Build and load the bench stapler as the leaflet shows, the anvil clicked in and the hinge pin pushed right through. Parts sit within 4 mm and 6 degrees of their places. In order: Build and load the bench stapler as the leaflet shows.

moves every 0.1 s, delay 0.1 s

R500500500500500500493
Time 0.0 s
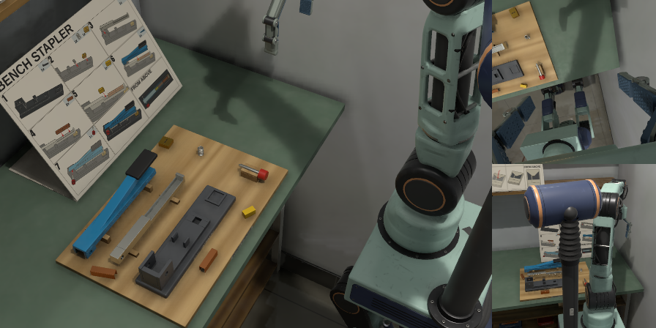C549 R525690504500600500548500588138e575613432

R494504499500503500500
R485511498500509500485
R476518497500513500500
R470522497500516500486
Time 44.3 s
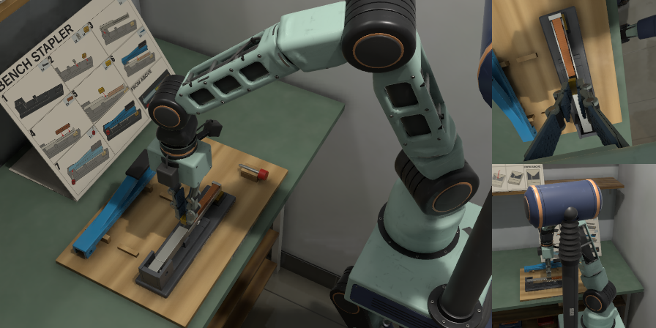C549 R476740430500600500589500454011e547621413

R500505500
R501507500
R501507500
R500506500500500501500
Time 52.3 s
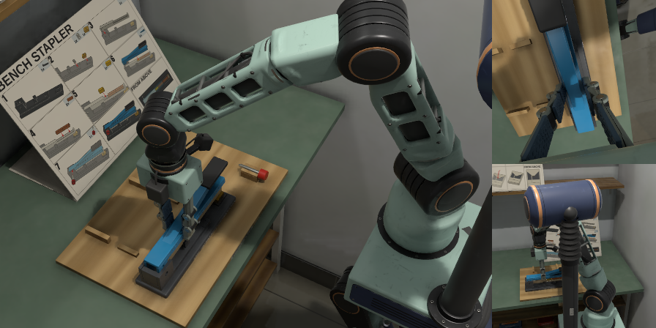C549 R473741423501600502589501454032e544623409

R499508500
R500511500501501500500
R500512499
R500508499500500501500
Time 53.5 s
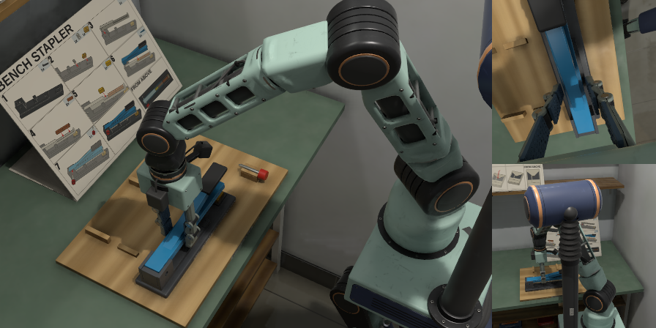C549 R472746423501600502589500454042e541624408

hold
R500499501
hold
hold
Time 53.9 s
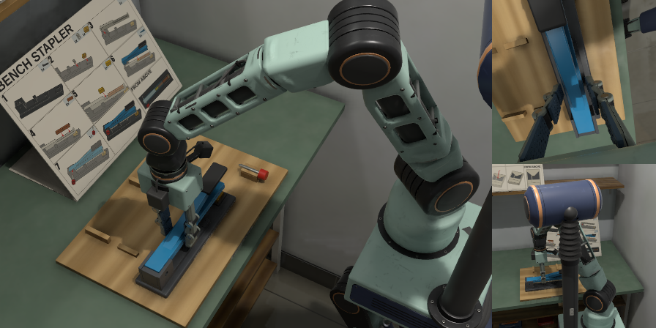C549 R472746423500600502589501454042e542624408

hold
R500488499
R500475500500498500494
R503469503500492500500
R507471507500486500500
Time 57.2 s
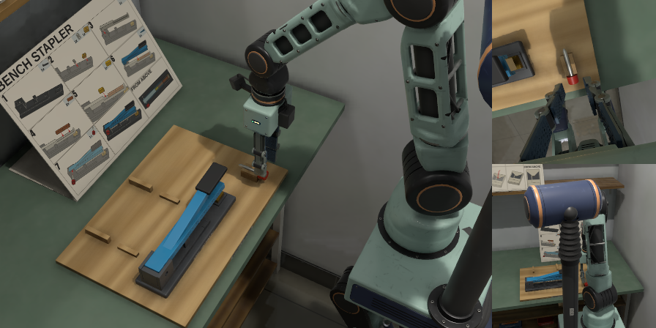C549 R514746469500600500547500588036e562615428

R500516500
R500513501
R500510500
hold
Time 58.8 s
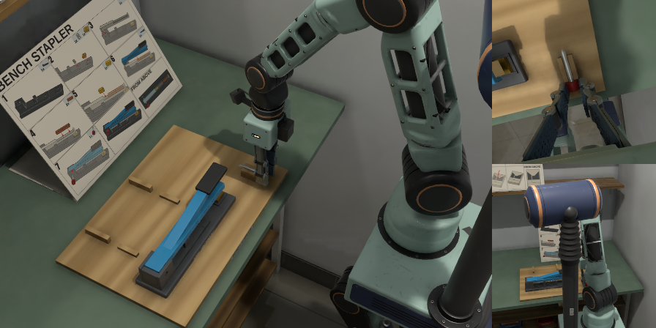C549 R515755468500600500547500588020e555617429

R501483469
R499493454
R493498447
R486499447
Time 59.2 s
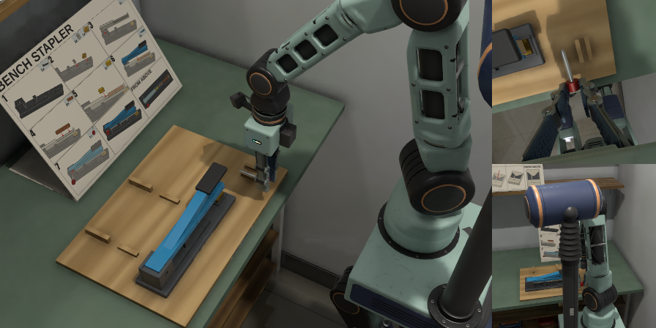C549 R515748456500600501547499588020e566614425

R480500449
R476500450
R473500452
R471501452
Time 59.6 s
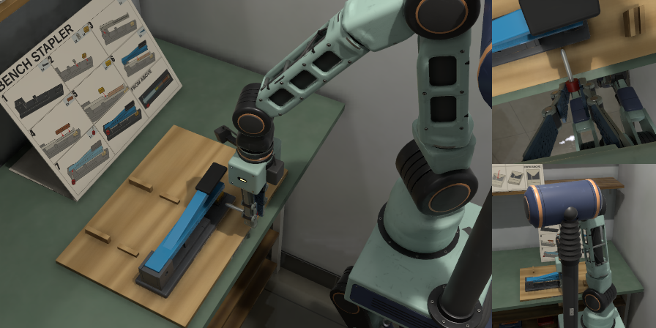C549 R507748434500600501547499588020e566614421

R471501452
R471501453
R471500454
R472501455e482509478
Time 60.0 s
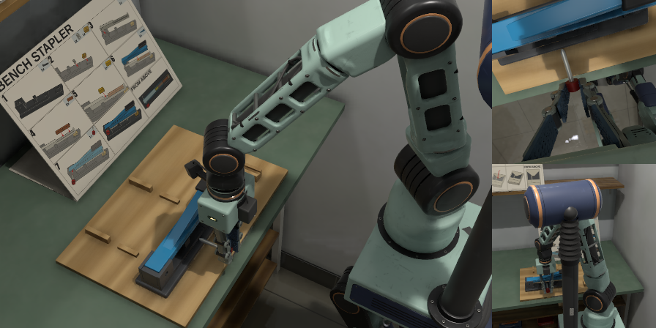C549 R495749413501600501547499588020e557617413

R477501461
R482500471
R490500485
R497500496
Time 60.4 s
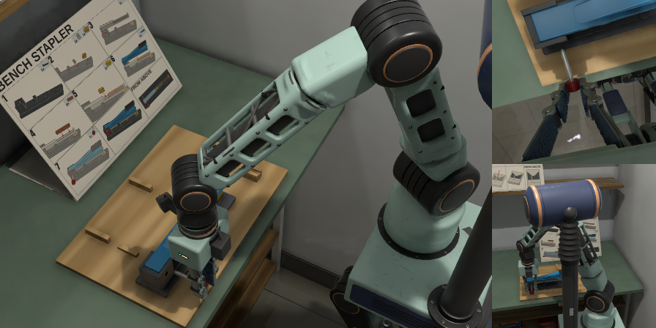C549 R485749396501600501547499588020e550621405

hold
hold
R496500503
R493499505
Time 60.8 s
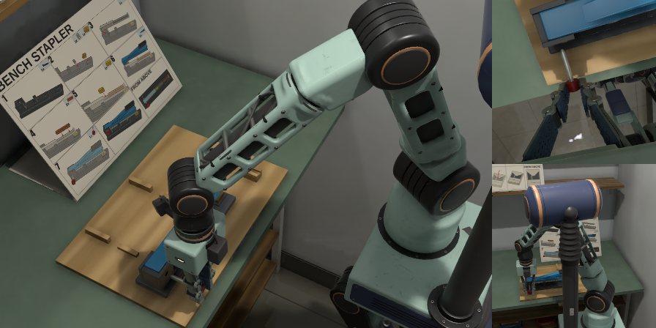C549 R485749394500600500547500588020e550621405

R491500506
R490500506500500501500
R490500506
R491500506
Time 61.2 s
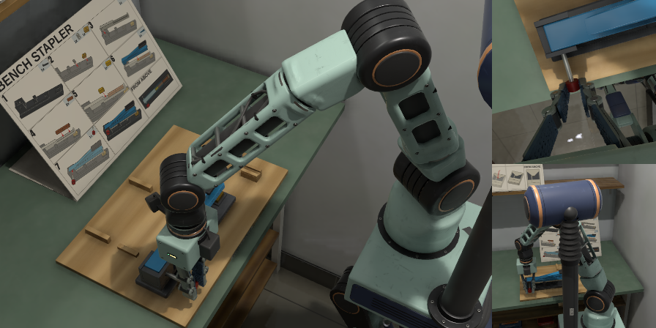C549 R481749397500600500547500588020e547622405

R491500506
R490500506
R490500506
R491499506
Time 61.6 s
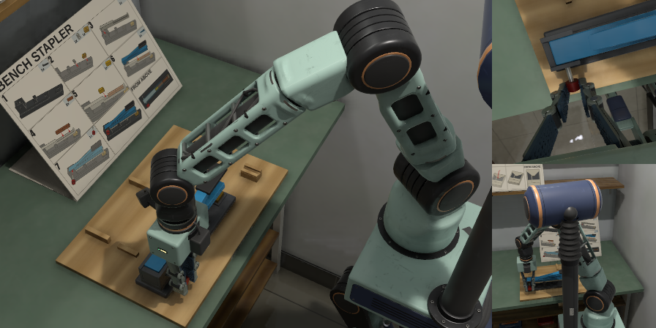C549 R477749399500600500546500589020e545623405

R491500505
R491500505
R493500505
R495500503
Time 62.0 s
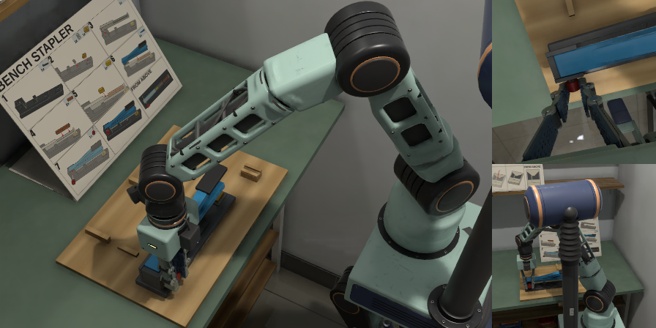C549 R473749401500600500547500588020e542625405

hold
R499500501
hold
hold
R499500501500500500510
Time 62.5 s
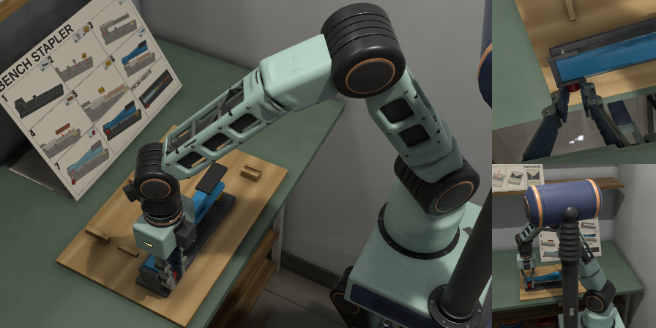C549 R471749402500600500547500588020e541625405

hold
hold
hold
hold
hold
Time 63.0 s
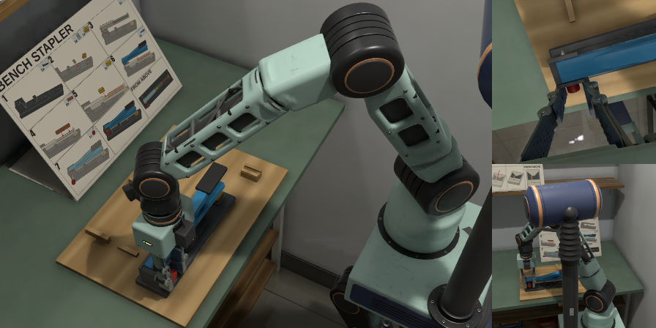C549 R471749402500600500547500588030e541625405

R504490498500500500507
R508479496500500500526
R511470494
R513465493500500500533
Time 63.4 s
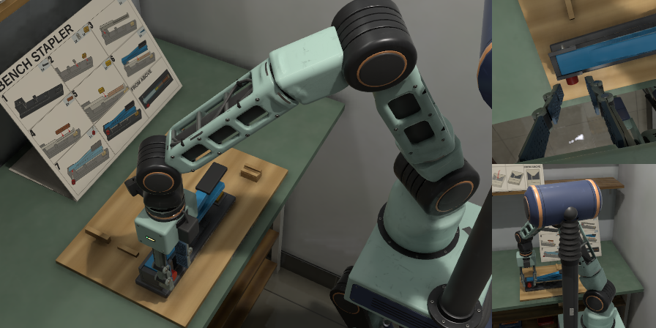C549 R474742401500600500547500588049e544623406

R513463492
R513463492500500500522
R512468493
R510474494
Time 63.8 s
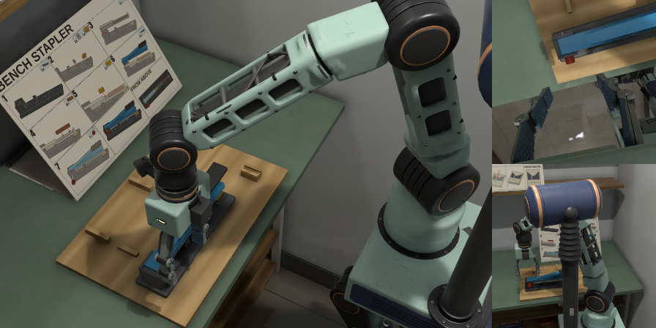C549 R479727398499600500547501588087e556618410

R505485497
R501495499
R500500500500500499500
hold
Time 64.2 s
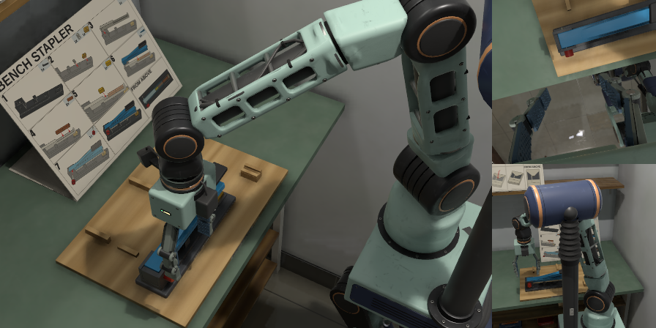C549 R481721397499600500547500588089e561616412

hold
hold
hold
hold
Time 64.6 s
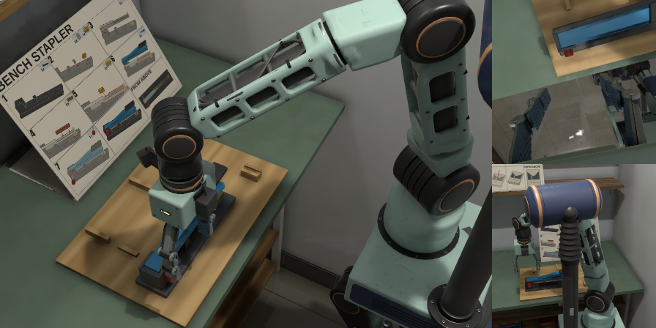C549 R481721397499600500547500588089e561616412

hold
hold
hold
hold
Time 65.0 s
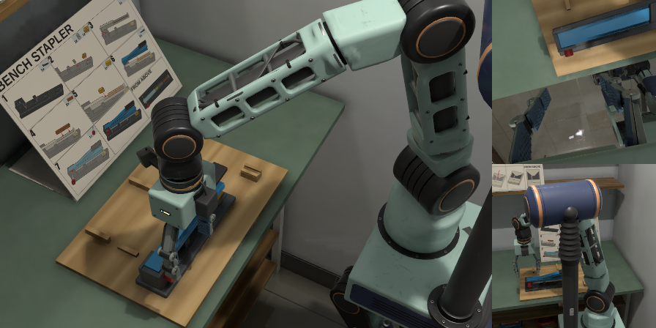C549 R481721397499600500547500588089e561616412

done
